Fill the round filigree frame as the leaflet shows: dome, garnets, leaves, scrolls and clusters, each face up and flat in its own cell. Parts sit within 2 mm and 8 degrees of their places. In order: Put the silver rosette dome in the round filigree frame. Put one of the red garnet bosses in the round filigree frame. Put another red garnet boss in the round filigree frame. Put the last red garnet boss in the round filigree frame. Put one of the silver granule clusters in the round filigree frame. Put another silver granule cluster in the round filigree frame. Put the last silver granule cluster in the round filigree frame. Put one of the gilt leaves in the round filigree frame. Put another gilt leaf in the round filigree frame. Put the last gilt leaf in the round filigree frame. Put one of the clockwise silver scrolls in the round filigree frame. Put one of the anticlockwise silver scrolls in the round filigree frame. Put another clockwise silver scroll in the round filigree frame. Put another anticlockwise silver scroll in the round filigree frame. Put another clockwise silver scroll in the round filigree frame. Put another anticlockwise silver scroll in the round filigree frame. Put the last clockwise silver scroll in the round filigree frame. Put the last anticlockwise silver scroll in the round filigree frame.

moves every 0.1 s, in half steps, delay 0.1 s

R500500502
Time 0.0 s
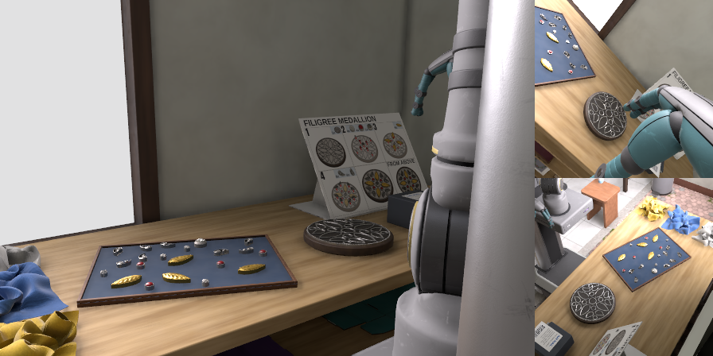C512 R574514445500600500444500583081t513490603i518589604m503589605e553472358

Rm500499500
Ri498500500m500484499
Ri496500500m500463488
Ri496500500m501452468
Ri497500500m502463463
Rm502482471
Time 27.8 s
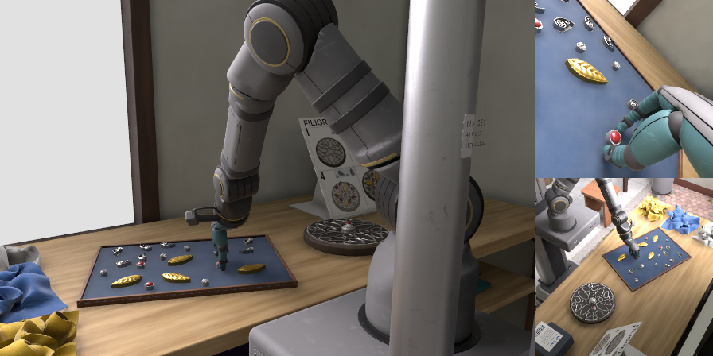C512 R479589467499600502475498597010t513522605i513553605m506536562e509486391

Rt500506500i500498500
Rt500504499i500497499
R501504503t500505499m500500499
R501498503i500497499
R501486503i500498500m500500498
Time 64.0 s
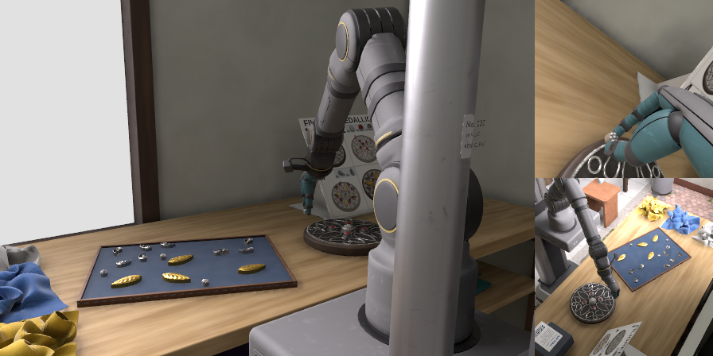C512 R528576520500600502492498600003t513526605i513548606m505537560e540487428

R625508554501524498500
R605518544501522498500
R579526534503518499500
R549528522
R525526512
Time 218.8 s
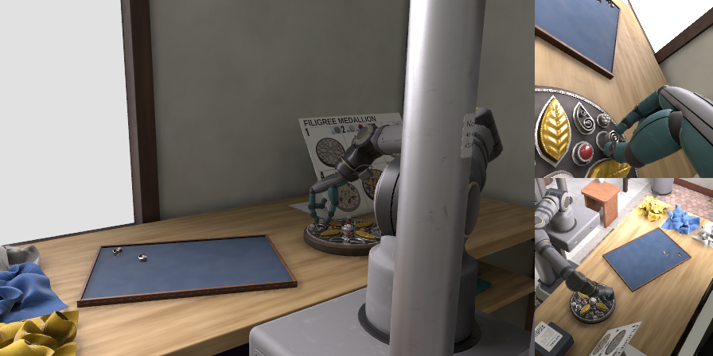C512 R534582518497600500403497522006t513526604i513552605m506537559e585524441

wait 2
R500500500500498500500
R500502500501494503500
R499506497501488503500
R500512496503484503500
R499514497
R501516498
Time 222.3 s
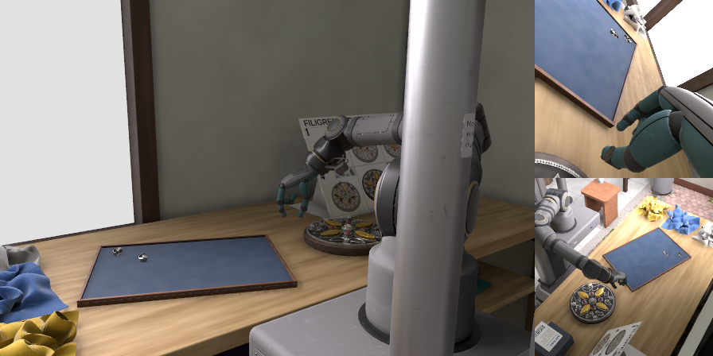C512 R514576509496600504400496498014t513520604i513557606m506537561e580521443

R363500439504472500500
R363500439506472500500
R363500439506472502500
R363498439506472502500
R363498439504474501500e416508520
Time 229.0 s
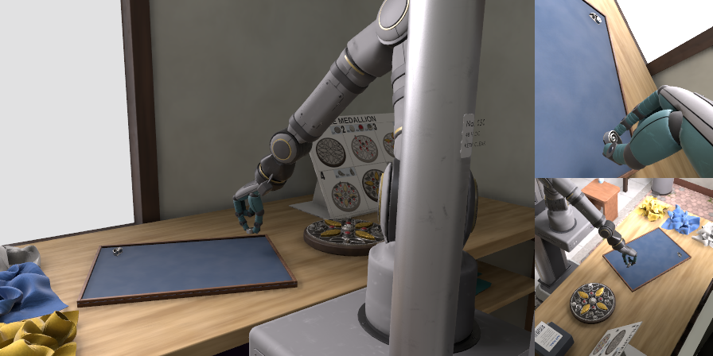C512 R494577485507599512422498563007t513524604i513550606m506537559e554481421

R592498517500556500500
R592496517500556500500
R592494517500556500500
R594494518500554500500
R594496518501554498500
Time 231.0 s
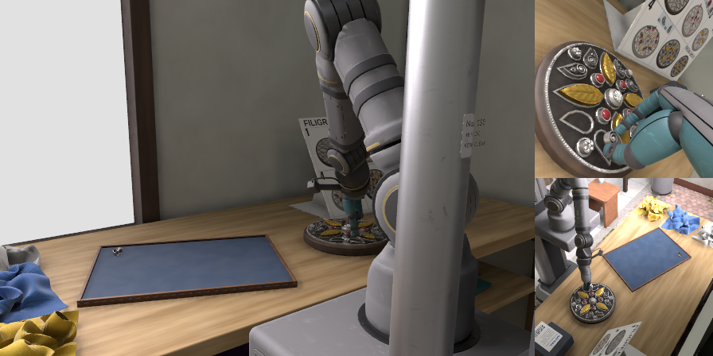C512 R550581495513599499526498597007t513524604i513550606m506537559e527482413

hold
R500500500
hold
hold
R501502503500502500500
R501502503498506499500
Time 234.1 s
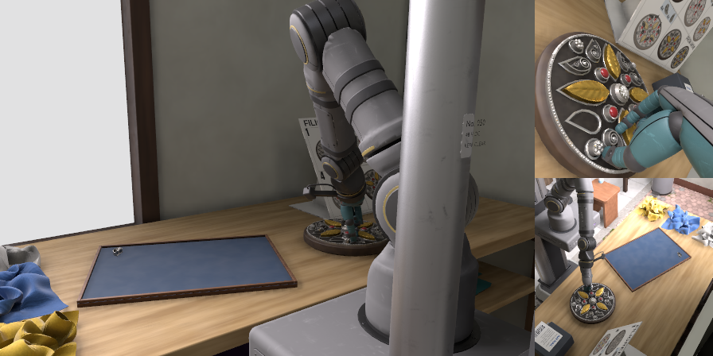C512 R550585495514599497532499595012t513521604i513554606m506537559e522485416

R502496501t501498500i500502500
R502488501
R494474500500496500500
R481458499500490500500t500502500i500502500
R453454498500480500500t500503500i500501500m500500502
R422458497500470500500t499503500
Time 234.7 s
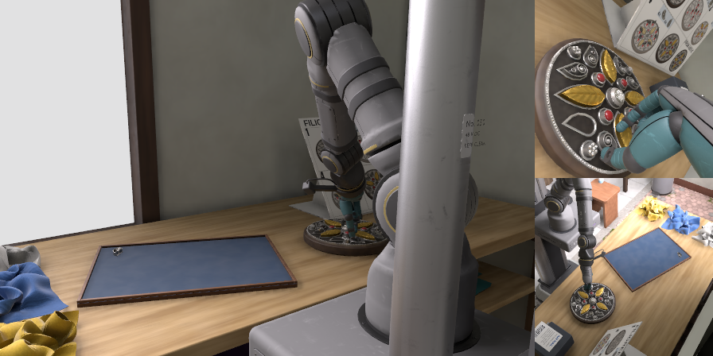C512 R549581495514599497530498595014t513520604i513556606m506537559e524483414

R390470495500462500500
R367482492500458500500m500500501
R357492490500454500500i500499500
R351498490500454500500
R351500490499452502500
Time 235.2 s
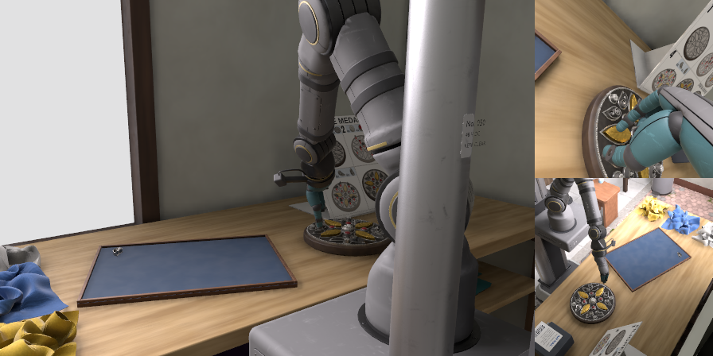C512 R527576494515599501505498600012t513522604i513556606m506537562e525480407

R348500491499452502500m499500501
R349500489499452502500
R349500489499452502500
R351500490499454502500
R351498490501452503500
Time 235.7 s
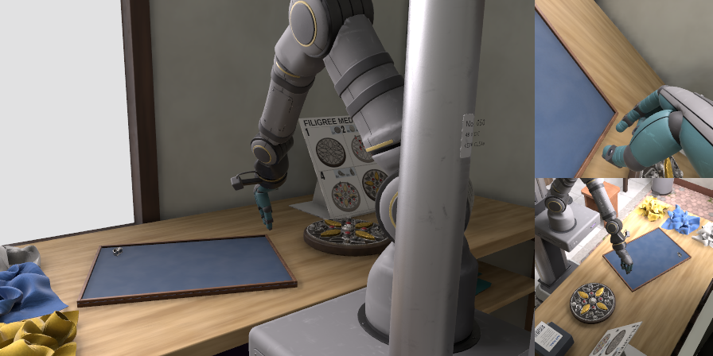C512 R499576492514599505475499597012t512522604i513556606m505537562e522481407

R351498490501452503500
R349498489501452503500
R351500490499452502500
R350500492499452502500
R350500492499452502500
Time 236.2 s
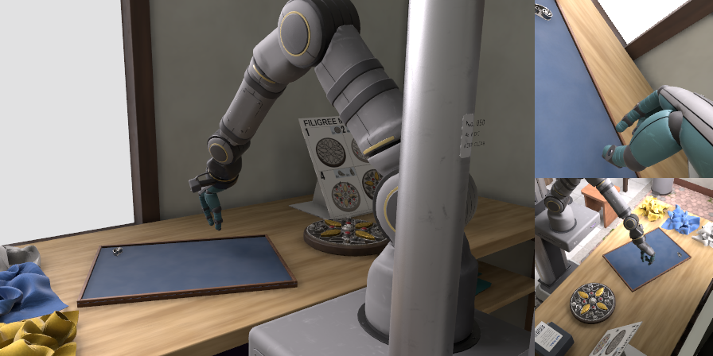C512 R470576490512599509446499584012t512522604i513556606m505537562e519485412

R350498492501454503500
R351498490501454503500
R353500491501454503500
R357504492499454502500
R363512493499454502500
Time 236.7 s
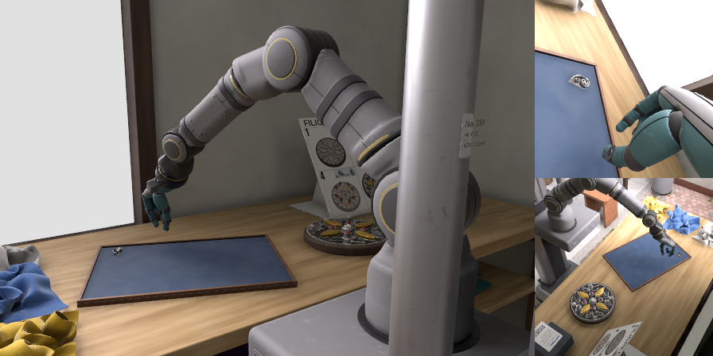C512 R442576488508599512423498564012t512522604i513556606m505537562e514494421

R384526494499458502500
R415542496499466502500
R447548498501474503500
R472542500
R489530500501492503500
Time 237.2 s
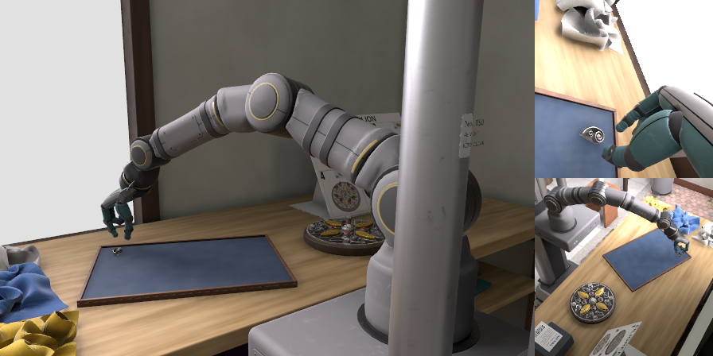C512 R423582487505599513410498544012t512522604i513556606m505537562e507511430

R497516501
hold
hold
hold
hold
R502508501t500499500i500502500
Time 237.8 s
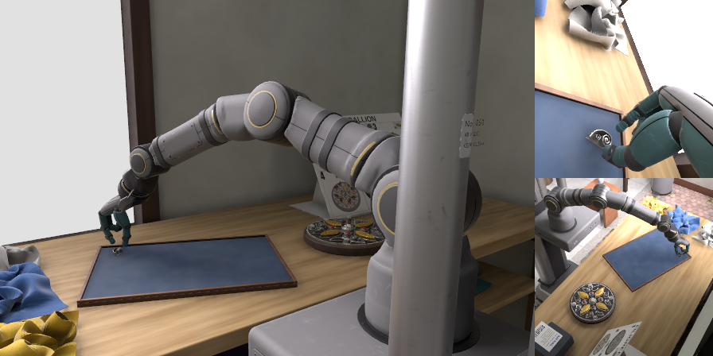C512 R422585487504599514409497542012t512522604i513556606m505537562e507514431

R500516500
R501522498500502500500
R501520498
R502514501
R502508501
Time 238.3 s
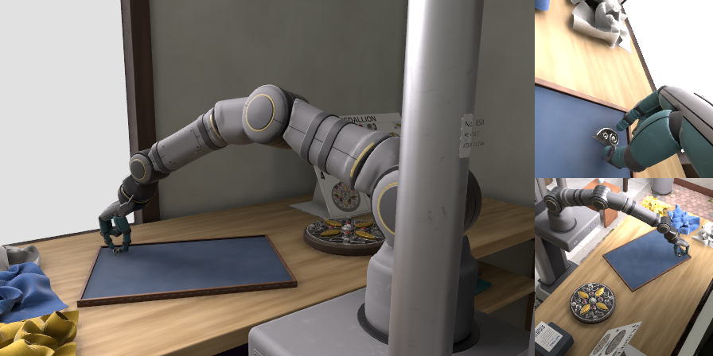C512 R422588487504599514410497543013t512521604i513557606m505537563e506515431

hold
hold
Rt500505500i500494500
hold
Ri500494500
Rt500505500i500496500
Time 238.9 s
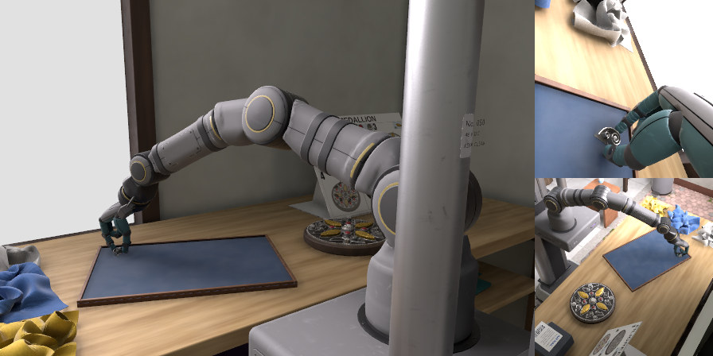C512 R422589487504599514410498543009t512524604i513553606m505537563e506516431

Rt501501500
Rt501503499i501496499m500500499
R500498500t501504499i501495499m500500498
R500488500m500500497
R504472501500504500500
R510450502500512500500
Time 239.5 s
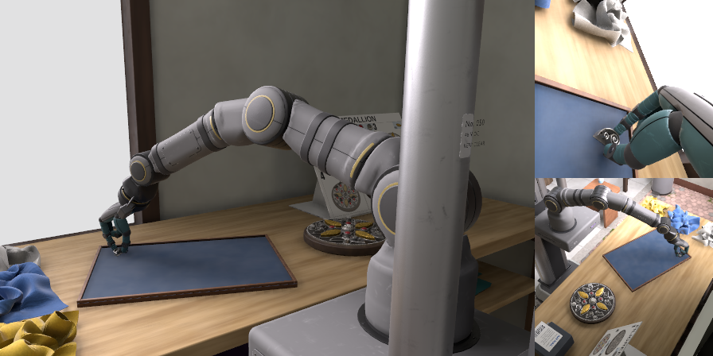C512 R422589487504599514410498543007t512524604i513550606m505537561e506515431

R533436503500520500500
R567432505500530500500
R602444509500538500500
R631464512500544500500
R648482512500546500500
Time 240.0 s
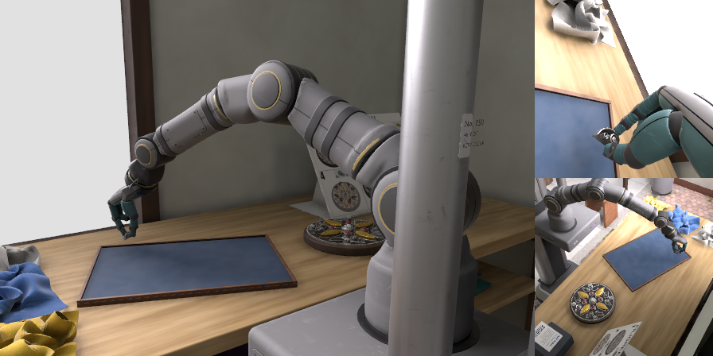C512 R429579488505599513416497554007t512524605i513550606m505537560e509504426

R656492513498548499500
R658496514498548499500
R659498512498548499500
R659498512500548500500
R659500512500548500500
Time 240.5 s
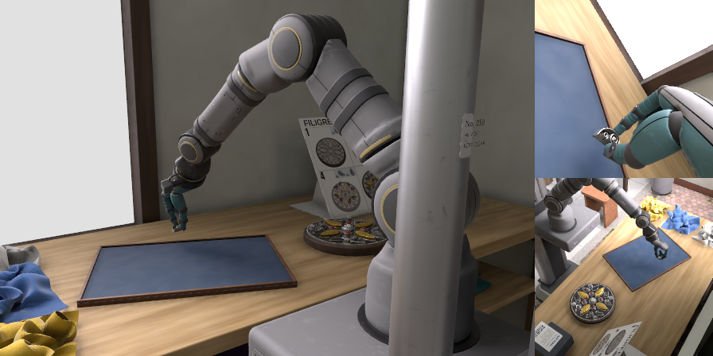C512 R457576490509599511436497577007t513524605i513550606m505537560e516489417

R658500514500548500500
R658500514498548499500
R656500513499548497500
R656498513499548497500
R656500513501548498500
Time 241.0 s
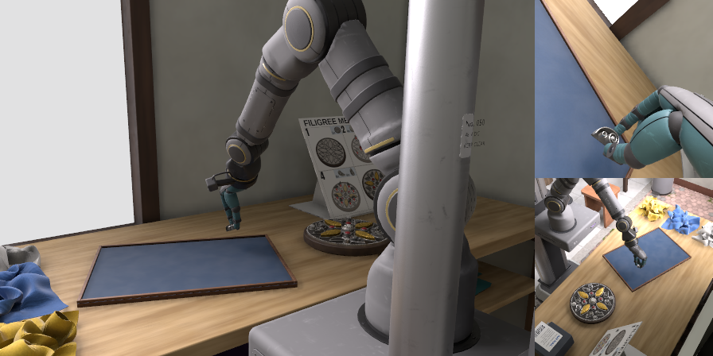C512 R487576492511599507462497593007t513525605i514550606m505537560e521483409

R656500513501548498500
R656500513500548500500
R656498513500548500500
R654500512500546500500
R648504512501544498500
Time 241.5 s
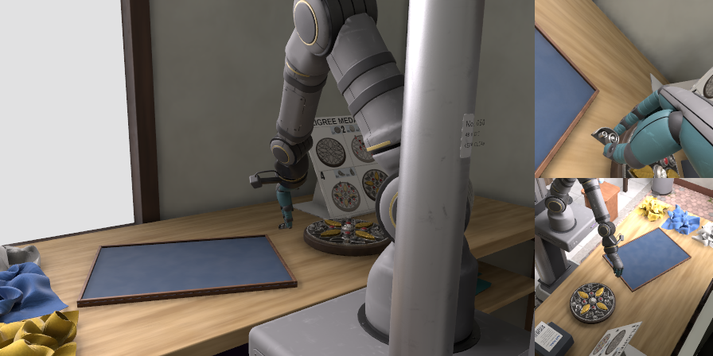C512 R516576494513599504492497600007t513525605i513550606m505537560e524480407

R632512510499540497500
R607522508499536497500
R575528506500526500500
R543528504500516500500
R521522502
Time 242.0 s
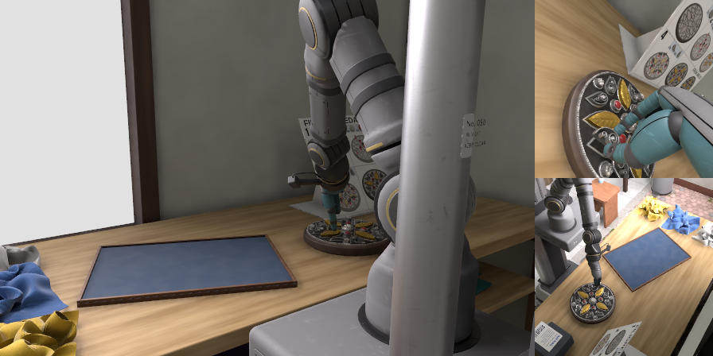C512 R540579496514599500518498598007t513525605i514550606m505537560e525481411

R508514501
hold
hold
hold
hold
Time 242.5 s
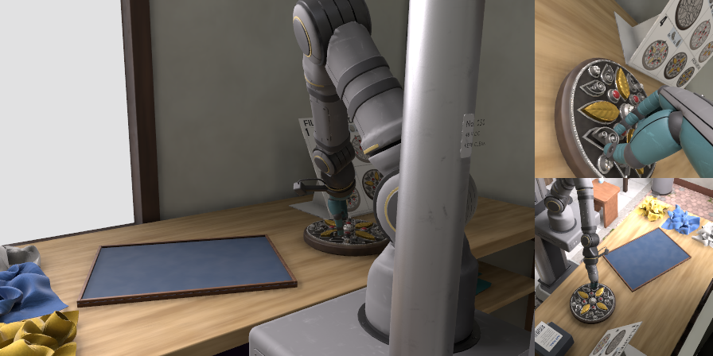C512 R542582496514599500521497598007t513525605i514550606m505537560e523483413

R499500502500498500500
R501502503499496502500
R503508503496490505500
R505512504495486507500
R503514503
R501514503499492504500
R499510502
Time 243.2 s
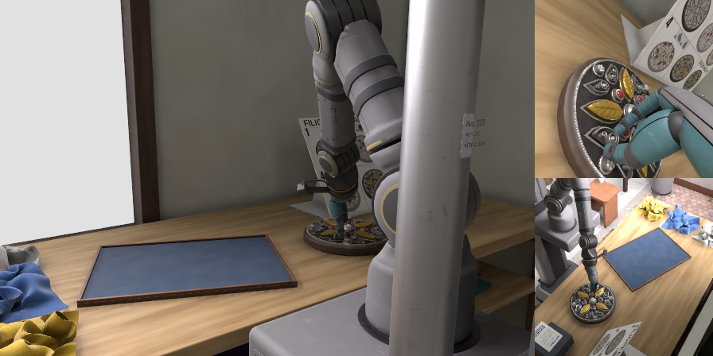C512 R543583496511599498516500599007t513525605i513550606m505537560e528482415

hold
hold
hold
Rt500503500i500497499
Rt500501500i500499500
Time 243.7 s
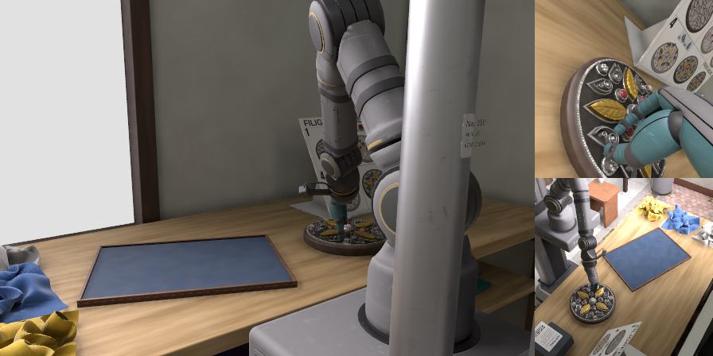C512 R543585496511599499514500599007t512525605i513550606m505537560e529482416

Rt500499500i500501500
Rt500498500i500501500
Rt500497500i500502500
Rt500496500i500502500
Rt500494500i500504500
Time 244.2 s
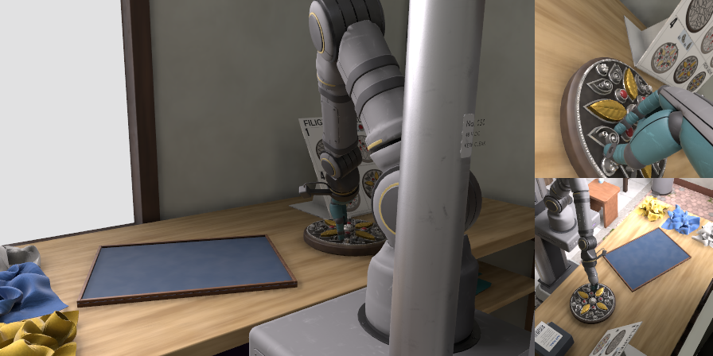C512 R543585497511599499514500599008t512524604i513552606m505537560e529482416

Rt500494500
Rt500494500
Rt500495500
hold
R500494500
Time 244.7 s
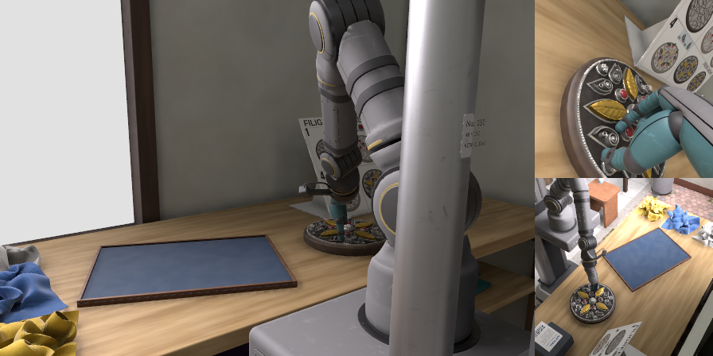C512 R543585496511599498514500599015t512518604i513556606m505537560e529482416

R500484500
R502468501
R502458501502498501500t500503500i499502499m500500501
R502464501t500505500i499501499m500500502
hold
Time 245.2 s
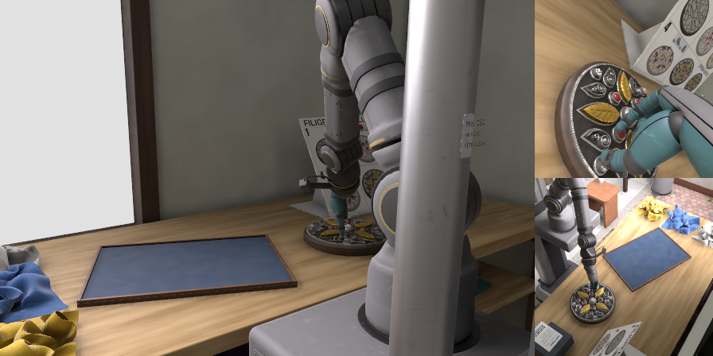C512 R543580496510599499514500599016t512518604i513556606m505537560e530481414

hold
Rt500502500m500500501
hold
hold
R502482501499498502500t500493500i500507500
R504462500501496503500t500488500i500512500
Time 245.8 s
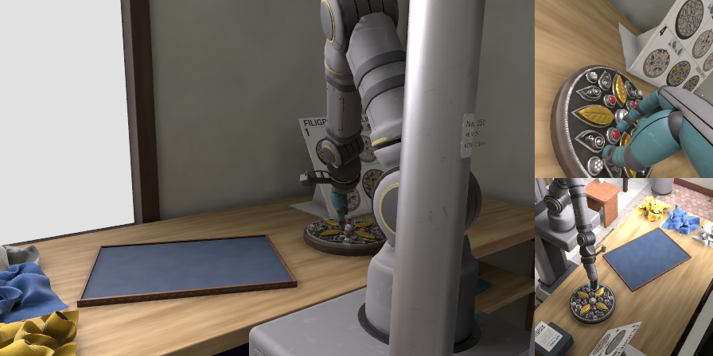C512 R543578496510599499513499599012t512522604i513557605m505537562e532479412

R511434500500494504500t500483500i500517500e562472464
R519414497502494505500t500481500i500518500e574468450
R527398496502492505500t500482500i500517500
R535390493502492505500
R537398493502492505500
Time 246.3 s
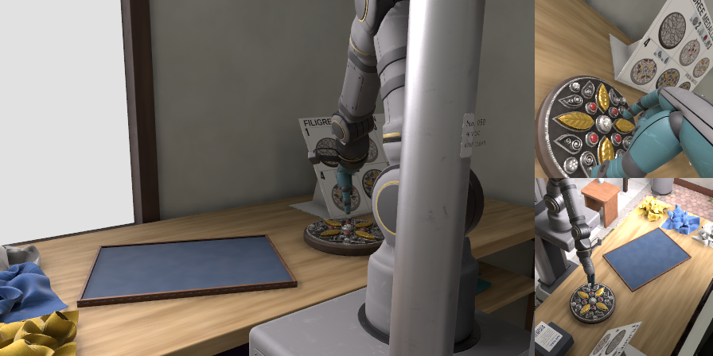C512 R546565496507600501510499600049t512498605i512582606m505537562e542475406

R533414492502492505500
R526438495
R516458498501496503500
R509476499
hold
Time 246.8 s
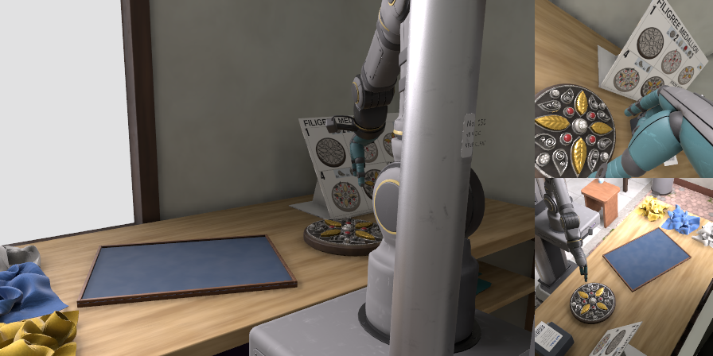C512 R551551495505600502506497600054t512494604i513584605m505537562e550472397

hold
hold
hold
hold
hold
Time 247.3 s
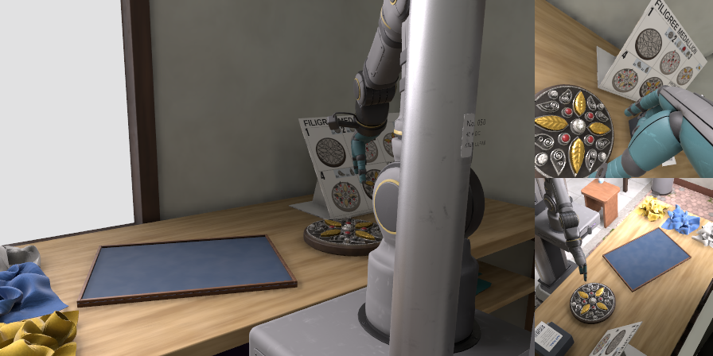C512 R551550495504600502505497600054t512494604i513584605m505537562e550472396

hold
hold
hold
hold
hold
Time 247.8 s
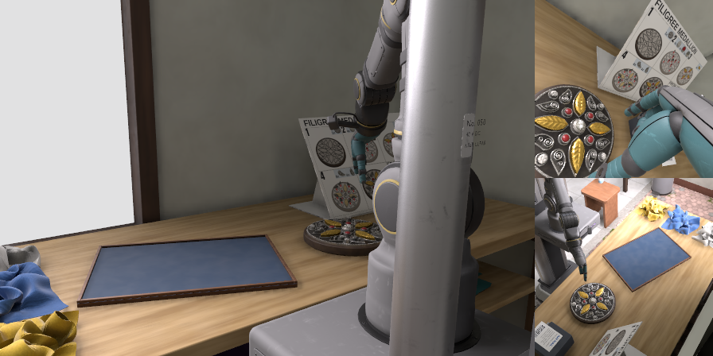C512 R551550495504600502505497600054t512494604i513584605m505537562e550472396

done
